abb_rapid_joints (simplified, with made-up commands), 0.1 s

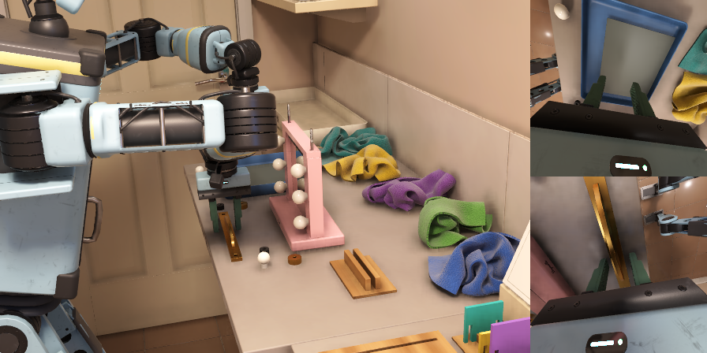R joints 104 10 -108 107 -96 73 11, 351 13 14, 0 0 -100, -100 5 0, 37. L joints 116 56 -105 105 -86 83 -43, 467 306 123, 1 0 -100, 100 -2 1, 45. Torso joints 488. Base. Camera 186 -1296 586, 18 92 -33, 97 -21 -6
T_ROB_R: MoveAbsJ [103.8,10.1,-107.9,106.9,-96.3,72.8,10.8], v10, fine, tool0;
T_ROB_R: g_MoveTo 37.2;
T_ROB_L: MoveAbsJ [116.0,56.0,-104.5,104.6,-85.7,82.9,-43.4], v10, fine, tool0;
T_ROB_L: g_MoveTo 44.7;
Set_torso [487.7];
Set_base [0.0,0.0,0.0];

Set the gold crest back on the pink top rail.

T_ROB_R: g_MoveTo 0.2;
